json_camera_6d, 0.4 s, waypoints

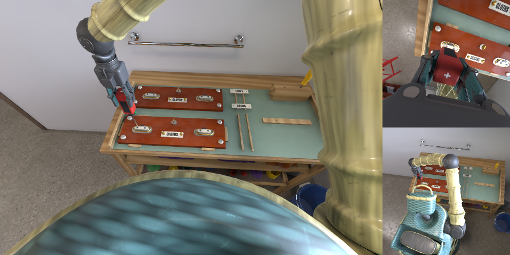R -254 -107 630, -1 57 82, 100 6 -3, 42. Base. Camera 699, 0 -57 -82
{"arm": {"position": [-0.254, -0.107, 0.630], "rotation": [0.061, -0.816, 0.574, 0.998, 0.056, -0.027], "gripper": 0.042}, "base": [0.000, 0.000, 0.000]}

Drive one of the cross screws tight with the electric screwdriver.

{"arm": {"position": [-0.253, -0.104, 0.635], "rotation": [0.068, -0.816, 0.574, 0.998, 0.065, -0.026], "gripper": 0.032}, "base": [0.000, 0.000, 0.000]}
